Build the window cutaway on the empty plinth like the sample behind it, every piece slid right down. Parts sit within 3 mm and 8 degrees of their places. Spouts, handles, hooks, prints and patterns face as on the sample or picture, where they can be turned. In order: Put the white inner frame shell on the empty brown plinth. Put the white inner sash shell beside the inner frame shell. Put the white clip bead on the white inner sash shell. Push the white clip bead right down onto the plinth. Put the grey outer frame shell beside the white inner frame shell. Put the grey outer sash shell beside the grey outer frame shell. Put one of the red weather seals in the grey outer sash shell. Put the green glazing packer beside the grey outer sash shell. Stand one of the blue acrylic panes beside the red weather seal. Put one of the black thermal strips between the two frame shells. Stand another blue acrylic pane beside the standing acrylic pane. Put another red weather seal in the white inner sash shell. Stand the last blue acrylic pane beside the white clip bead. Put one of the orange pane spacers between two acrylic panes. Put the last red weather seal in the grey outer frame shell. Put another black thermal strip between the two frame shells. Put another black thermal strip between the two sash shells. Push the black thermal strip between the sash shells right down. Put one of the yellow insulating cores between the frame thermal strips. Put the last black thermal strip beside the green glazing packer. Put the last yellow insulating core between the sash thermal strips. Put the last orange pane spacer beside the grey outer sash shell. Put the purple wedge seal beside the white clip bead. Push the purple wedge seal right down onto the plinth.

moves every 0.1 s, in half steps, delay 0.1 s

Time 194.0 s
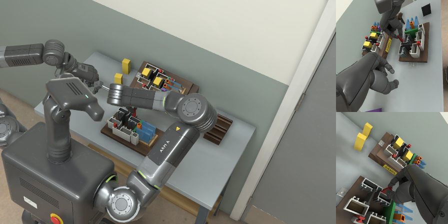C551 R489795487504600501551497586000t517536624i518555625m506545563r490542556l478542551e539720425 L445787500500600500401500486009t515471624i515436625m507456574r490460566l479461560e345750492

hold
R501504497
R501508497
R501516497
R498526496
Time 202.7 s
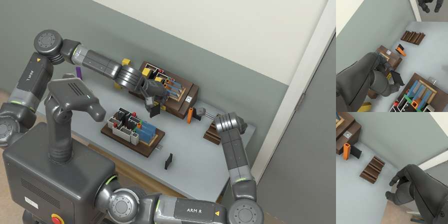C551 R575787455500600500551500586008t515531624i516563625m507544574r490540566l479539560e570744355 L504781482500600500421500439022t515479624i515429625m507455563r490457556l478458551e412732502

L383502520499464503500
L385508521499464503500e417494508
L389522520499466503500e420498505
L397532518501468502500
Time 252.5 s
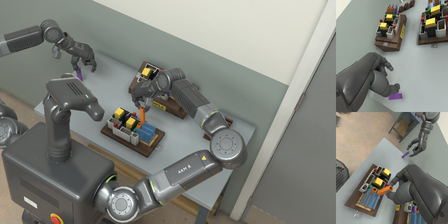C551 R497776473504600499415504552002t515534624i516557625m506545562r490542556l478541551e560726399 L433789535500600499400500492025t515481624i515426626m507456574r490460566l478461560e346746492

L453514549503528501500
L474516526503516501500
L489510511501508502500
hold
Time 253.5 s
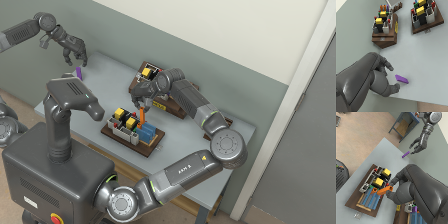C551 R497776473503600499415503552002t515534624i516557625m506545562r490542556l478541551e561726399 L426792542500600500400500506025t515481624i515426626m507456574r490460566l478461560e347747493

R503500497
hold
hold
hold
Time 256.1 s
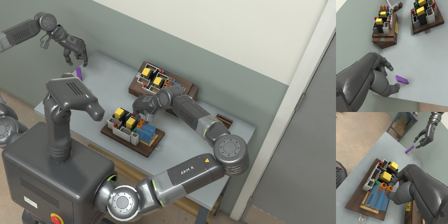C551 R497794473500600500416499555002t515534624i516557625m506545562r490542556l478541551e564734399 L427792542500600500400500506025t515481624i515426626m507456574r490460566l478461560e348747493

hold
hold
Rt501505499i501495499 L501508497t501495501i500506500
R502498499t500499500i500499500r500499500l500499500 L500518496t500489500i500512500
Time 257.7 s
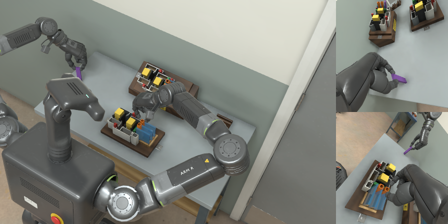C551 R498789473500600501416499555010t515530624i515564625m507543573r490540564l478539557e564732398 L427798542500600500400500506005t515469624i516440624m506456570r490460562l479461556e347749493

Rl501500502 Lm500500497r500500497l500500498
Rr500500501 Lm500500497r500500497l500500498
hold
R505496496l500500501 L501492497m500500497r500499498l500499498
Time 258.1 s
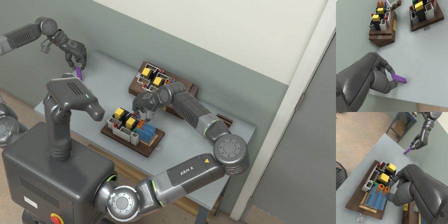C551 R498789473500600500416499555010t515529624i515564625m507544574r490540566l479539559e564732398 L427798542500600500400500506005t515468624i516440625m506456567r490460559l479460553e347749493

R516486487502508499500 L501474497500502500500
R533478476500516500500 L506450493500504500500
R557478459500526500500 L516426481502506499500m500499498r499499499l500499499e509474501
R578486447500532500500 L529414464502510499500e513466501
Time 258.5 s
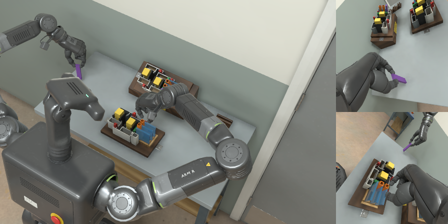C551 R503786469500600500422500562010t515529624i515564625m507544574r490540566l479539560e566731390 L428790541500600500400500508005t515468624i516440625m506455564r490459557l479459552e348747493

R590492439500538500500 L544414445500512500500
R592502439498538501500e517526394 L554428432499512503500r500499499
R590500441499538498500e511528394 L564438424500512500500
R585504444499536498500e504530403 L567450421500514500500
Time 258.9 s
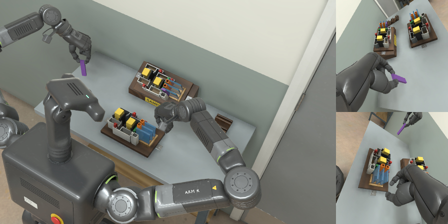C551 R521786458500600501440499580010t515529624i515564625m507544574r490540566l479539560e569735369 L438775529500600501401500516006t515468624i516440625m506455563r490458556l478459551e351741494

R569506452499530498500 L569460415500514500500
R550506464498522501500 L570466413500512500500
R527504480 L571472415500512500500e536468509
L571478415500512500500e542464509
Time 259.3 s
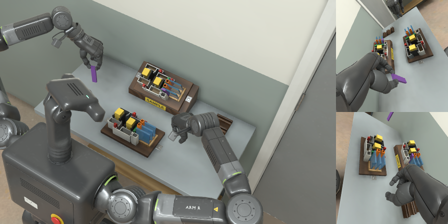C551 R532787450499600500454500589010t515529624i515564625m507544574r490540566l479539560e570741356 L452769513500600501403500524006t515468624i516440625m506455563r490458556l478459551e358735496

R499498498499500498500 L570482413500514500500e545468510
L570488413499512498500e552472511
L572488412499512498500e558468509
L574492411499512498500e564468508
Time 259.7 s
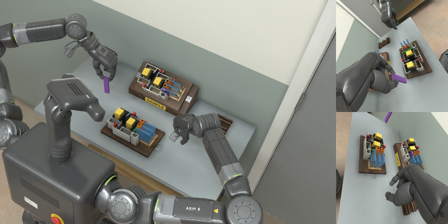C551 R532787450500600500454500589010t515529624i515564625m507544574r490540566l479539560e569741356 L466766496500600501405500533006t515468624i516440625m506455563r490458556l478459551e368728498

L571498410500514500500e570468506
L572500412500514500500e573470505
L572506412500512500500e579472502
L571510415501512497500e582476499
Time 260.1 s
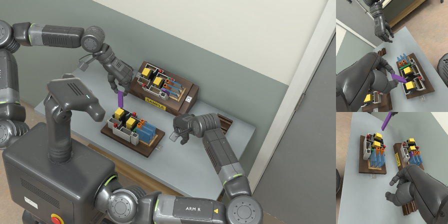C551 R532787450500600500454500589010t515529624i515564625m507544574r490540566l479539560e569741356 L481766479499600501409499541006t515468624i516440625m506455563r490458556l478459551e383722499

L567520416499512498500e581482497
L558530426499512498500e576488495
L540538449499508498500
L519538473
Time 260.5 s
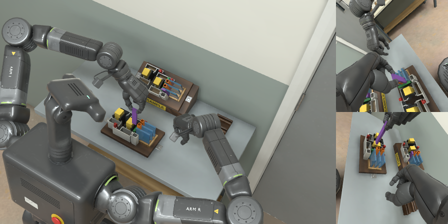C551 R533787450500600500454500589010t515529624i515564625m507544574r490540566l479539560e570741356 L493772465500600501412499548006t515468624i516440625m506455563r490458556l478459551e398719498

L504526490499502498500
hold
hold
hold
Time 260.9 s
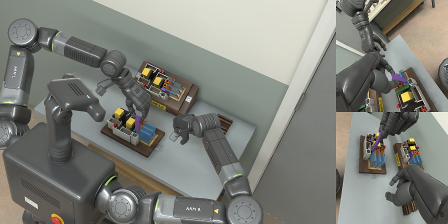C551 R532787450500600500454500589010t515529624i515564625m507544574r490540566l479539560e570741356 L494776464501600501413500549006t515468624i516440625m506455563r490458556l478459551e399720498

hold
hold
R496498502 L494498502
L493498503
hold
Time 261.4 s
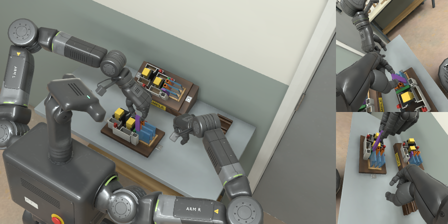C551 R532787450500600500454500589010t515529624i515564625m507544574r490540566l479539560e570741357 L494776464501600501413500549006t515468624i516440625m506455563r490458556l478459551e399720499

hold
R497496499
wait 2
L497500499
L497502499
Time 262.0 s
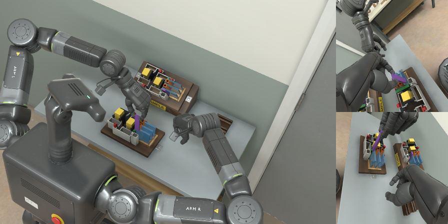C551 R532787450500600500454500589010t515529624i515564625m507544574r490540566l479539560e570741357 L493776464501600501413500549006t515468624i516440625m506455563r490458556l478459551e399721499

L497504499
L497504499
L497504499
L498504501
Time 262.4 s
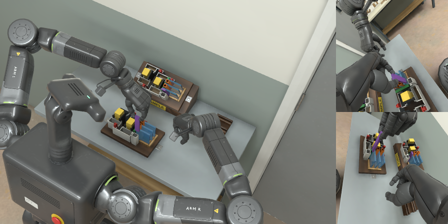C551 R532787450500600500454500589010t515529624i515564625m507544574r490540566l479539560e570741357 L493777464501600501413500549006t515468624i516440625m506455563r490458556l478459551e399721499

L498508501
L498512501
L497516499
L497516499
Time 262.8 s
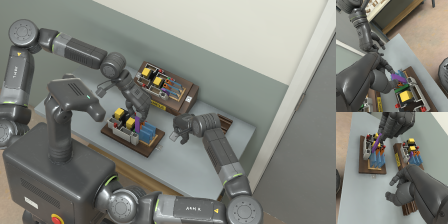C551 R532787450500600500454500589010t515529624i515564625m507544574r490540566l479539560e570741357 L494779464501600501413500548006t515468624i516440625m506455563r490458556l478459551e399722499

L497514499
L497510499
L497506499
hold
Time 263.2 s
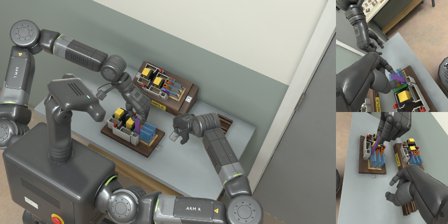C551 R532787450500600500454500589010t515529624i515564625m507544574r490540566l479539560e570741357 L494782464501600501413500549006t515468624i516440625m506455563r490458556l478459551e400723500

hold
Lt500487496i502514495r500499499
L496500502t501486496
Lt501485496i503516495
L496502502
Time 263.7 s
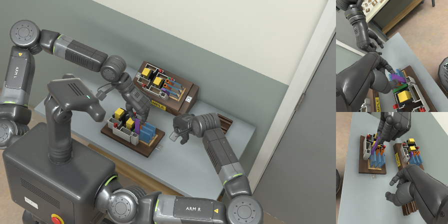C551 R532787450500600500454500589010t515529624i515564625m507544574r490540566l479539560e570741357 L494782464501600501413500549005t515468624i516440625m506455563r490457556l478459551e400723500

L497508499
L497512499
Li502514494
L496504500t502486496i501513495
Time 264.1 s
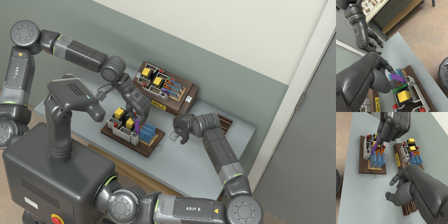C551 R532787450500600500454500589010t515529624i515564625m507544574r490540566l479539560e570741357 L494783464501600501413500549005t514468624i517441625m506455563r490457556l478459551e400724500

L496500500t502487496i501512495
Lt503486495i502513495
Lt503484495i502514495
hold
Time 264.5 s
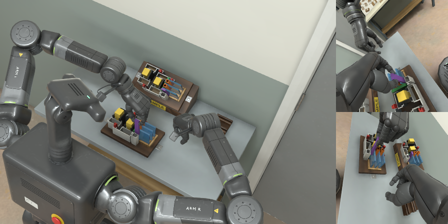C551 R532787450500600500454500589010t515529624i515564625m507544574r490540566l479539560e570741357 L493784464501600501413500549006t515468624i516441625m506455563r490457556l478459551e400724500

hold
Lt502489497i502510497
Lt501497499i501503499
Lt500501500i500499500
Lt500501500
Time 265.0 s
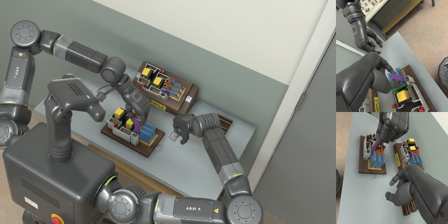C551 R532787450500600500454500589010t515529624i515564625m507544574r490540566l479539560e570741357 L493784464501600501413500549007t515469624i516440625m506455563r490457556l478459551e400724500

Lt500502500i500498500
Lt500502500i500498500
Lt500503500i500498500
Lt500502500i499497500m500500502r500501502l500501501
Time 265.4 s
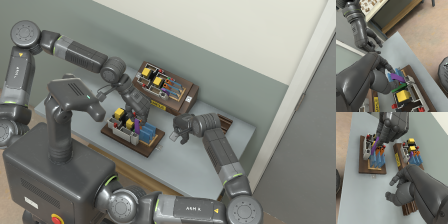C551 R532787450500600500454500589010t515529624i515564625m507544574r490540566l479539560e570741357 L493784464501600501413500549011t515472624i516437625m506455563r490457556l478459551e400724500

Li499497500m500502504r500502504l500501503
Lm500501508l500501503
L496496500i500498500m500501504r500501506l501501505
L496490502m500500502l500500504
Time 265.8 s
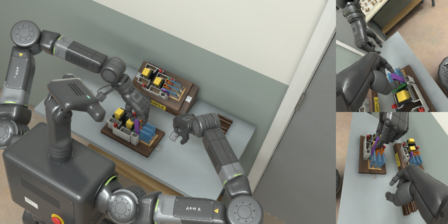C551 R532787450500600500454500589010t515529624i515564625m507544574r490540566l479539560e570741357 L493784464501600501413500549013t515473624i515434625m506456569r490459560l478460555e400724500

L496482502m500500502r500501504l500500503e494490496
L497476499r500500502l500500502
L497474499r500500502
L497474499m500500502r500500502
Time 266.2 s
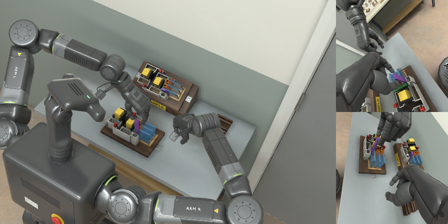C551 R532787450500600500454500589010t515529624i515564625m507544574r490540566l479539560e570741357 L493780464501600501413500549013t515473624i515433625m507456571r490460565l478460558e399722499

L494476502m500500502l500500501
L480484508500502500500m500500502
L469494513498502501500m500500502
L472498511l501501501
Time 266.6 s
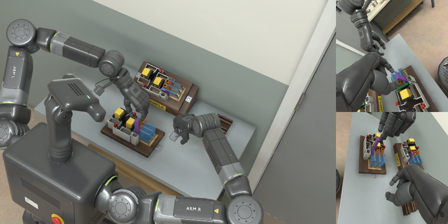C551 R532787450500600500454500589010t515529624i515564625m507544574r490540566l479539560e570741357 L490777466500600501413500549013t515473624i515433625m507457573r490460566l478460559e396723500

hold
R497498499
hold
hold
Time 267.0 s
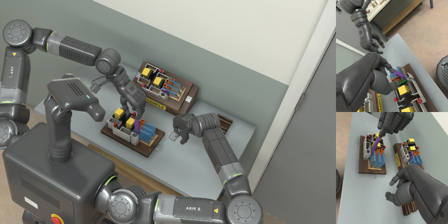C551 R532787450500600500454500589010t515529624i515564625m507544574r490540566l479539560e570741357 L489777466500600500413500549013t515473624i515433625m507457574r490460566l479461560e394723500

L497502499
L495506498
L495510498
L496514500e502498499
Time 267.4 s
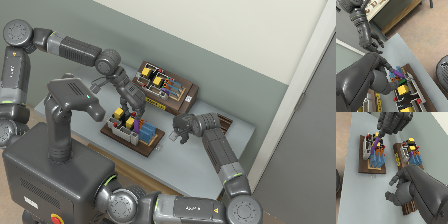C551 R532787450500600500454500589010t515529624i515564625m507544574r490540566l479539560e570741357 L489778466500600500413500549013t515473624i515433625m507457574r490460566l479461560e394724501

L497520499
L497528499
L497530499i499499501
hold
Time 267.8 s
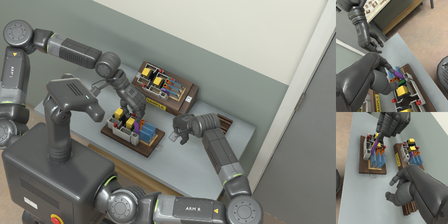C551 R532787450500600500454500589010t515529624i515564625m507544574r490540566l479539560e569741357 L489781466501600500413501549012t515473624i516435624m507457574r490460566l479461560e395724501

hold
L496510502i499497501
hold
Li499496501
L496512502
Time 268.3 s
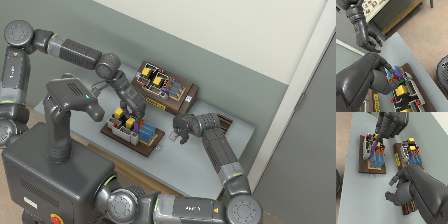C551 R532787450500600500454500589010t515529624i515564625m507544574r490540566l479539560e569741357 L489782466501600500413501549012t515473624i515435625m507457574r490460566l479461560e395725501

L498516501i499495501
L498522501
L498528501
L496530502i499495501
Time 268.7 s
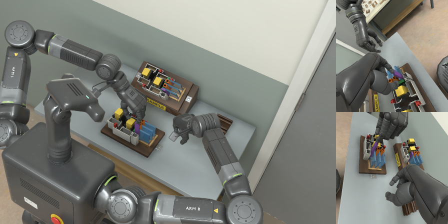C551 R532787450500600500454500589010t515529624i515564625m507544574r490540566l479539560e569741357 L490783466501600500413501549013t515473624i515434625m507457574r490460566l479461560e395725501

L496532502
L496532502i500496501
L496530502
Li500497501
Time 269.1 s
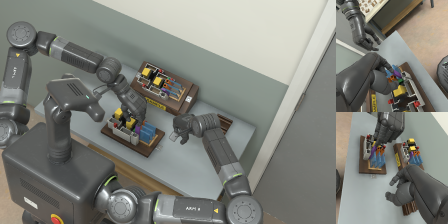C551 R532787450500600500454500589010t515529624i515564625m507544574r490540566l479539560e570741357 L490788466501600500413502549014t515473624i515432625m507457574r490460566l479461560e396727502

hold
Li499498501
hold
Li499499501
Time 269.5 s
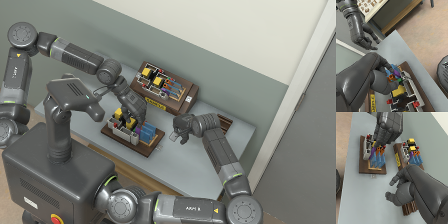C551 R532787450500600500454500589010t515529624i515564625m507544574r490540566l479539560e570741357 L490788466501600500413502549014t515473624i515432626m507457574r490460566l479461560e396727502

L494512502
L492514506
L490520506
L492526506i500501499e506502500
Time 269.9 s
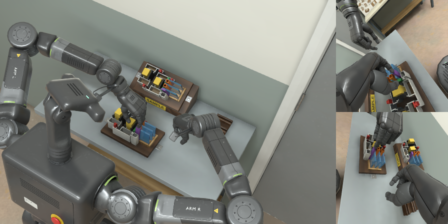C551 R532787450500600500454500589010t515529624i515564625m507544574r490540566l479539560e570741357 L489789466502600499413502549014t515473624i514431627m507457574r490460566l479461560e395728503

L493528503
hold
Li500502500
hold
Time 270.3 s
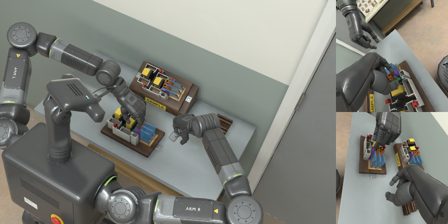C551 R532787450500600500454500589010t515529624i515564625m507544574r490540566l479539560e570741357 L489790466503600499413503549014t515473624i515432625m507457574r490460566l479461560e395728502

hold
L494508502i501502500
L494498502
L496484502
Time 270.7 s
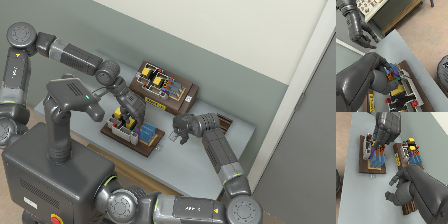C551 R532787450500600500454500589010t515529624i515564625m507544574r490540566l479539560e570741357 L489790467501600499413502549013t515473624i515433625m507457574r490460566l479461560e395728502

L497474499
L497474497
Li499499500
hold
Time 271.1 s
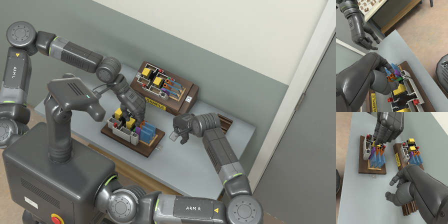C551 R532787450500600500454500589010t515529624i515564625m507544574r490540566l479539560e569741357 L489787467500600500413500549013t515473624i516434625m507457574r490460566l479461560e395726502

hold
hold
Rt500493500i500506500 L498478501500498500500t500507500i500494500
Rt500488500i500512500 L493456503500496500500t500512500i500488500e489478489
Rt500483500i500516500 L472436516500486500500t500516500i500484500
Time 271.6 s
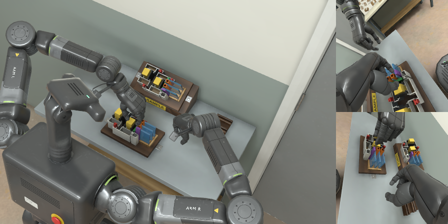C551 R532787450500600500454500589018t515524624i515570625m507544574r490540566l479539560e569741357 L489783467500600500412500548022t515479624i515428625m507457574r490460566l479461560e394725501

Rt500482500i499518500 L448436530500478500500t500518500i500482500
Rt500482500i500518500 L425446544500472500500t500517500i500484500
Rt500486500i500513500m500500501 L413462551500470500500e396496478
L408478555500470500500i500495500e392506475
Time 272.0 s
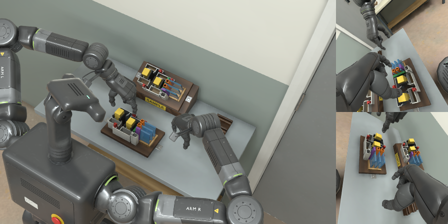C551 R532787450500600500454500589051t515502624i515592626m507544574r490540566l479539560e570741357 L476773475500600500405500533052t515499624i515407625m507457574r490460566l479461560e377722497

L408484555500470500500
L407490558500470500500
L407496558501470502500
L408500555501472502500e410538465
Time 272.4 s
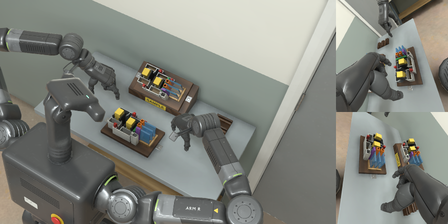C551 R532787450500600500454500589055t515499624i515594625m507544575r490540566l479539560e570741357 L458771486501600500401501513055t515501624i515406625m507457574r490460566l479461560e357727492

L414502553501472502500
L428504540500478500500
L448506530501482502500
L470502517501490502500
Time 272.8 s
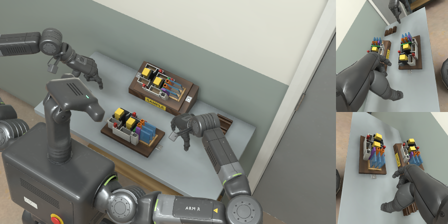C551 R532787450500600500454500589055t515499624i515594625m507544575r490540566l479539560e570741357 L444772495501600500400501496055t515501624i515406625m507457574r490460566l479461560e343735486

hold
hold
hold
hold
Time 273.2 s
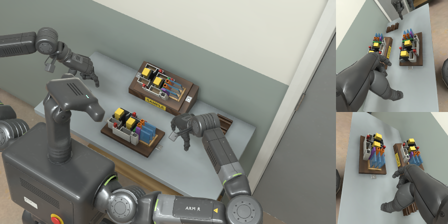C551 R532787450500600500454500589055t515499624i515594625m507544575r490540566l479539560e570741357 L442772496500600500400500495055t515501624i515406625m507457574r490460566l479461560e342736486

hold
hold
L501500497
hold
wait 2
